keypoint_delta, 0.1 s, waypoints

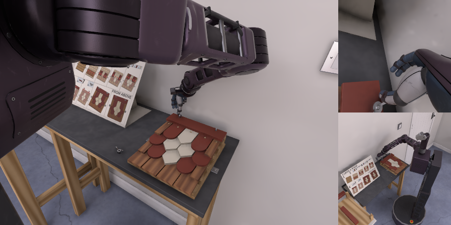R 61 397 723, 0 100 0, -32 0 95, 40, tips 17 15 104, 20 68 105, 5 68 105, -9 33 56, -19 33 49. Base. Camera 475, 3 50 87, 100 -6 0

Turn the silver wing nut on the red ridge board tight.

R513501495500500496497499504t492499500i500500500m500500500r500500500l500500500 B500500500
